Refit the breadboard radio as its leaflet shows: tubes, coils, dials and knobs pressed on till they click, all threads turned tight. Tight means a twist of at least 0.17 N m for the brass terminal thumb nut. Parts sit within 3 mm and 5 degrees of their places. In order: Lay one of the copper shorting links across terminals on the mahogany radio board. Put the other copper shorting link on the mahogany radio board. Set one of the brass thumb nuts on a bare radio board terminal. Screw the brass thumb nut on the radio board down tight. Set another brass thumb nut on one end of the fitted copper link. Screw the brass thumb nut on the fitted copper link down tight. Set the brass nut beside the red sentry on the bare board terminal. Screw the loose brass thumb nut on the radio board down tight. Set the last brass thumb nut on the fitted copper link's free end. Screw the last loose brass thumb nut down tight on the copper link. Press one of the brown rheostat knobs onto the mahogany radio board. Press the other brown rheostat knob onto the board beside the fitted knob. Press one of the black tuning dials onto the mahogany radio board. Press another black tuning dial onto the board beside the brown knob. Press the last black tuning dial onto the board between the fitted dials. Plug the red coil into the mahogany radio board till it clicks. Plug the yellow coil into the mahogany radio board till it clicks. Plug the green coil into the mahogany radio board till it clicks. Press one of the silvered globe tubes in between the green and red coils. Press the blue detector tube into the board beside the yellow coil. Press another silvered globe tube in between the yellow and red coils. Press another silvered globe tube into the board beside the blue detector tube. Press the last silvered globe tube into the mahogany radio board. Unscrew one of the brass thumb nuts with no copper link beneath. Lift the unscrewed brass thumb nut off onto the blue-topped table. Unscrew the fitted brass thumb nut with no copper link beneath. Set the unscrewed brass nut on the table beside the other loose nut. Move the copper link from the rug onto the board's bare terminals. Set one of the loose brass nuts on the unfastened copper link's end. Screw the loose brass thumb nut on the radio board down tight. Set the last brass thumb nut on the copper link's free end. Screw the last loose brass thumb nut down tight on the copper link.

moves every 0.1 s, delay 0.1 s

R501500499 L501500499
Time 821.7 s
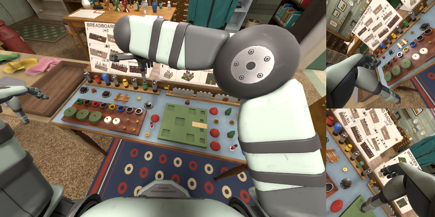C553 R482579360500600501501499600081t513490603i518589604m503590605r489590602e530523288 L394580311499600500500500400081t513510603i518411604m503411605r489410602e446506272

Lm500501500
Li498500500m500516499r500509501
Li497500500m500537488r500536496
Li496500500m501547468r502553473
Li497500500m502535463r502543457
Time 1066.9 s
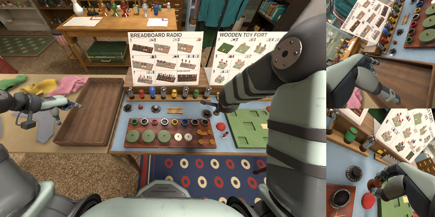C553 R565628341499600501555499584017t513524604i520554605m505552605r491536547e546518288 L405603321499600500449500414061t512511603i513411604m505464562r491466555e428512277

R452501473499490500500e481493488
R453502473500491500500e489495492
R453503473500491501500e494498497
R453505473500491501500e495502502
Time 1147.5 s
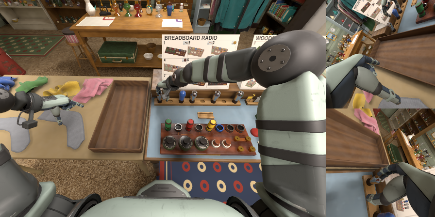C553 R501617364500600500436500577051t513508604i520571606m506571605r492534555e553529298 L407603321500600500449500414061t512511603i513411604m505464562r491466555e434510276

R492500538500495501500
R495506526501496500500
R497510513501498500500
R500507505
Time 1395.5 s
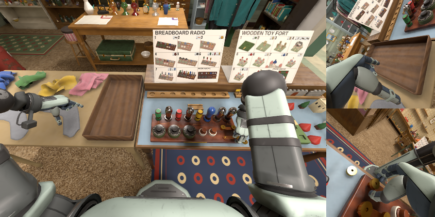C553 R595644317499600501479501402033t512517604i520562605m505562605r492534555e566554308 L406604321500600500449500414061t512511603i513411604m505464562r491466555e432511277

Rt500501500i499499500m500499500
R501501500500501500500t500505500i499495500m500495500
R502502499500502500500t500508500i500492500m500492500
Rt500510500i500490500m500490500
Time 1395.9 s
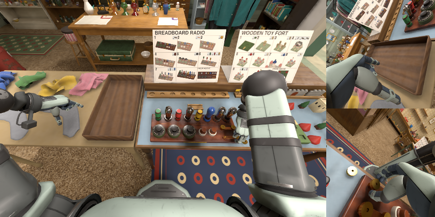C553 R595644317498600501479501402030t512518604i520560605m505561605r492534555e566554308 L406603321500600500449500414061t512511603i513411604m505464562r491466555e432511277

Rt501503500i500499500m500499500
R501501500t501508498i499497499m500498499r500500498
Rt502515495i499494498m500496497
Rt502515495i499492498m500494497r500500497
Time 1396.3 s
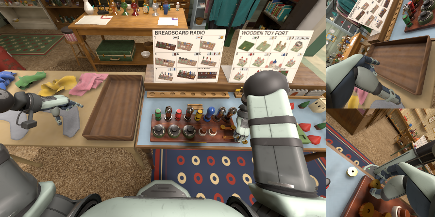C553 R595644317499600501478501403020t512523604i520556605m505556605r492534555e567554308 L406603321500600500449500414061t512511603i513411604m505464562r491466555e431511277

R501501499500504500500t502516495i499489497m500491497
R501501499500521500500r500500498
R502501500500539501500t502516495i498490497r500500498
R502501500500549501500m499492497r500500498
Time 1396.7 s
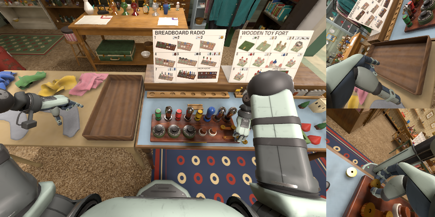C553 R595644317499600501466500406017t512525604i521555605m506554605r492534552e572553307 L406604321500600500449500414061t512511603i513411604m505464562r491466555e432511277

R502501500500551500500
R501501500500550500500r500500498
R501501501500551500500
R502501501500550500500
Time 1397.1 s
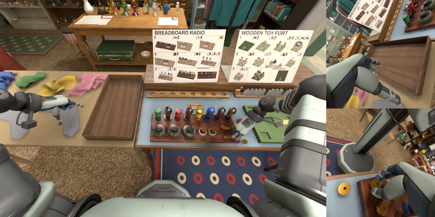C553 R595644317498600501412499452017t512525604i520555605m505555605r492534550e592548297 L406603321500600500449500414061t512511603i513411604m505464562r491466555e431511277

R502500500500550500500r500501498
R502500500500550500500
R502501500501550500500
R502501500501550500500
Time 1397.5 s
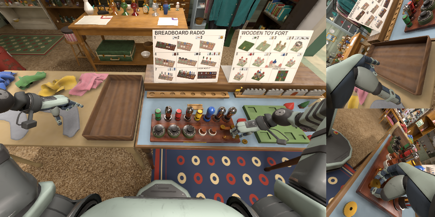C553 R595644318498600500403498523017t513525604i520555605m505554605r492535548e601541288 L406603321500600500449500414061t512511603i513411604m505464562r491466555e431511277

R502501500500550500500m500493497r499501499
R502501500500550500500
R502501500500550499500
R502501500500550499500
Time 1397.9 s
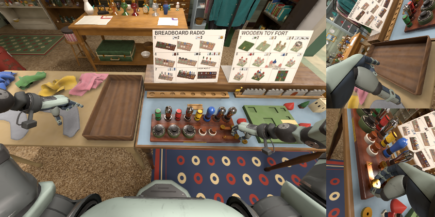C553 R595644318498600501444498583017t513524604i520555605m505554604r491536547e604534280 L406603321500600500449500414061t512511603i513411604m505464562r491466555e431511277

R502501500500546499500
R502500500500529500500
R502500500500511500500
hold
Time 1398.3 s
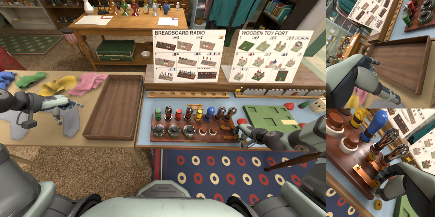C553 R595644317498600501501499600017t513524604i520555605m505554604r491536546e599530281 L406603321500600500449500414061t512511603i513411604m505464562r491466555e431511277

hold
R502501500500515499500t501521492i498489496m500493497
R502502500500531499500t502528488i498486495m499489495
R501501499500536499500t503528488
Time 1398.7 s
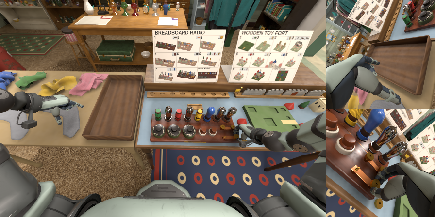C553 R595644317498600500512500599017t512524604i520555605m505553604r491536546e597529283 L406603321499600500449500414061t512511603i513411604m505464562r491466555e431511277

R501501500500535500500t505528488i497485495m499488495e443495528
R501501500500534500500
R501501500500534500500e445503522
R501501500500536499500t509528488e453505517
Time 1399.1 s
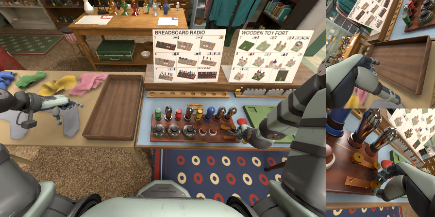C553 R595644317498600501558501581015t508525604i520554605m504553604r491536546e577527293 L406603321499600500449500414061t512511603i513411604m505464562r491466555e431511277

R502500500500527499500
R502500500500513499500
hold
hold
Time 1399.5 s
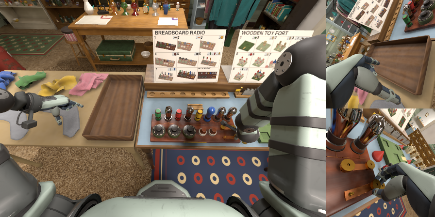C553 R595644317499600501583501555015t508525604i520553605m504553605r491536546e565529298 L406603321500600500449500414061t512511603i513411604m505464562r491466555e432511277

R501501500499515500500t511528488
R501501500499530500500
R500501500499537500500
R500501500500535500500
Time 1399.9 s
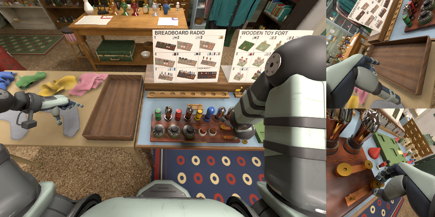C553 R595644317499600501593501537015t508525604i520553605m504553605r491536546e561530299 L406603321500600500449500414061t512511603i513411604m505464562r491466555e431511277

R500501500500523500500t512528488i498485494
hold
Rt514528488
hold
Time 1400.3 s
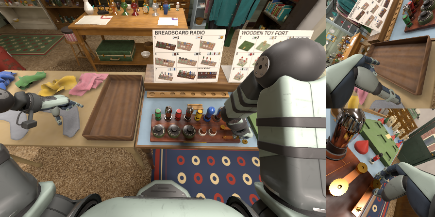C553 R595644317499600501600501505015t507526603i521553605m504553605r491536546e558532300 L406603321500600500449500414061t512511603i513411604m505464562r491466555e431511277

Rt512522492i497489496m500491496
R500501501500497501500t504508498i499496499m500497499
R500501501500494501500t500499500i500501500m500501500
R501501500499495501500
R501500500t501499500i500501500
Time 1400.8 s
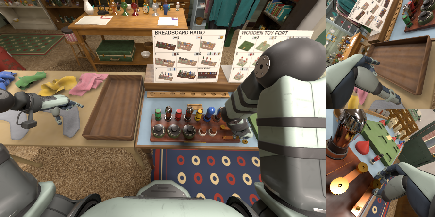C553 R594644317499600501600501509017t506525604i521554605m504554605r491536546e558531300 L406603321500600500449500414061t512511603i513411604m505464562r491466555e431511277

R501493500m500501500
R503487499500496500500t501498500i500503500m500503500
R508488497500481500500t503493500i500506500m500507500r500499503
R513493496500466501500t504491500i499509500m500509500r500499504
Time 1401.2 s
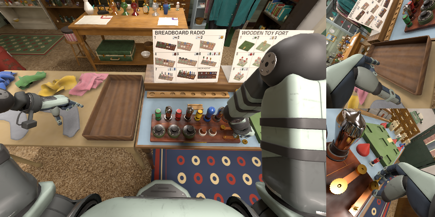C553 R595641317499600500599501514020t507523604i521556605m504556605r491536546e558528297 L406603321500600500449500414061t512511603i513411604m505464562r491466555e431511277

R515496496500460501500t504493501i499506500m501506500r500499504
R515497496500461500500t503497501r501499505e528488485
R514498496500463500500r501499504e523491486
R513497497501464500500r500499504e526494486
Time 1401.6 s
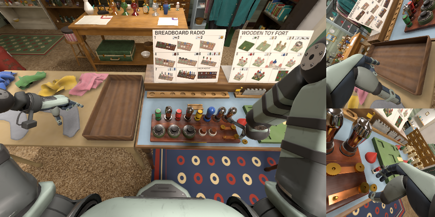C553 R600638316498600500579502561037t511514604i521563605m505564605r491535551e570523292 L406603321500600500449500414061t512511603i513411604m505464562r491466555e431511277

R512498497501465500500t501500500e539496479
R514498497500465500500e548499471
R515499497500462501500e549503468
R513501497500464501500e539507475
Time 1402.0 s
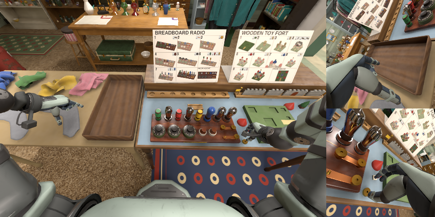C553 R605637315499600500540500592037t512514605i520564605m505564605r491534555e587522283 L406603321500600500449500414061t512511603i513411604m505464562r491466555e431511277

R509507498501474500500e525510488
R505510499501485500500
R502508499500494500500
R501503499
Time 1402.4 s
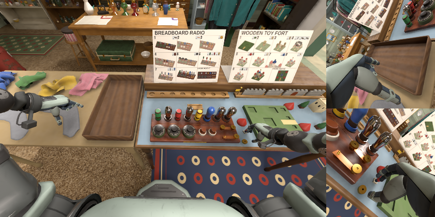C553 R608639315498600501503499600037t512514605i520564605m505564605r491534555e600527276 L406603321500600500449500414061t512511603i513411604m505464562r491466555e431511277

hold
hold
R501510498
R502520498
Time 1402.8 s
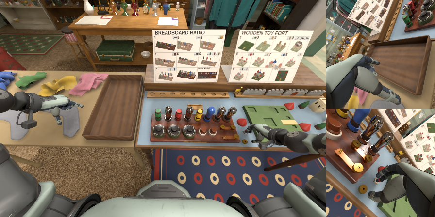C553 R609639315499600501502499600037t512514605i520564605m505564605r491534555e601527277 L406603321500600500449500414061t512511603i513411604m505464562r491466555e431511277

R502525498
R502524498
R501520498
R501517499
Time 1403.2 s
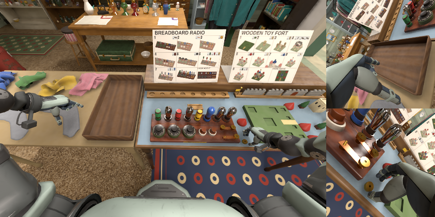C553 R609648314499600501502499600037t512514605i520564605m505564605r491534555e605535279 L406603321500600500449500414061t512511603i513411604m505464562r491466555e431511277

R501514499
R501510499
R501506499
hold
